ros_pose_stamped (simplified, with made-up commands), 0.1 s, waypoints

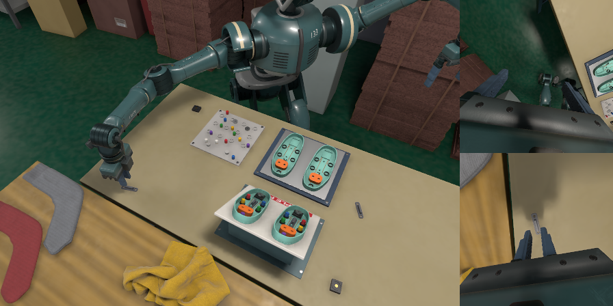R 392 -700 58, -1 0 -100, -87 50 0, 19. L 471 342 271, -1 -1 -100, 0 -100 1, 110. Base. Camera 1048 -539 897, -61 18 -77, 29 96 -1
right_pose: {position: {x: 0.3918, y: -0.6998, z: 0.0583}, orientation: {x: 0.501, y: -0.865, z: 0.000, w: 0.004}}
right_gripper: {position: 0.0189}
left_pose: {position: {x: 0.4713, y: 0.3420, z: 0.2709}, orientation: {x: 1.000, y: 0.000, z: -0.003, w: 0.003}}
left_gripper: {position: 0.1100}
base: {forward: 0.0000, left: 0.0000, turn_left: 0.000}

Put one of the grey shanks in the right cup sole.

right_pose: {position: {x: 0.3918, y: -0.6998, z: 0.0333}, orientation: {x: 0.501, y: -0.866, z: 0.002, w: 0.003}}
left_pose: {position: {x: 0.4713, y: 0.3430, z: 0.2705}, orientation: {x: 1.000, y: 0.000, z: 0.000, w: 0.000}}
base: {forward: -0.0001, left: 0.0001, turn_left: 0.000}
